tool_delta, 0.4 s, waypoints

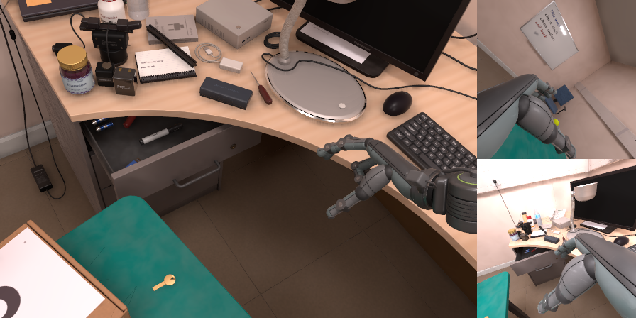R 225 696 472, -70 71 3, 0 -4 100, 108, tips 18 -8 148, 28 116 150, 7 120 149, -12 47 78, -25 46 71. L -211 630 -322, -70 -5 71, 71 6 70, 114, tips 18 13 147, 25 -124 148, 5 -124 149, -15 -125 145, -33 -123 122. Camera 1622, 6 80 59, 100 -8 0

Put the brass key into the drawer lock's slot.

R511495583508494533471t500515500i500488500m500486500r500500500l500500500 L499500501
